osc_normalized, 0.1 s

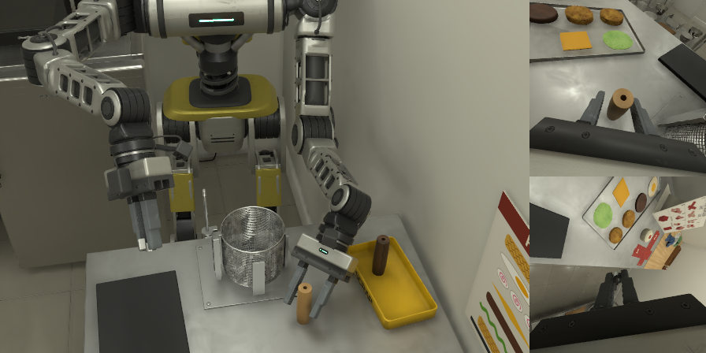R 710 -122 1158, 70 12 -71, 47 67 58, 14. L 650 128 903, 59 -49 -64, -64 -77 0, 46. Camera 1418 -7 1891, -75 6 -65, 9 100 0

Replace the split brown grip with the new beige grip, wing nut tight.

[0.000, 0.000, 0.000, 0.000, 0.000, 0.000, 1.00, 0.009, -0.008, -0.018, 0.000, 0.000, 0.000, 0.17]
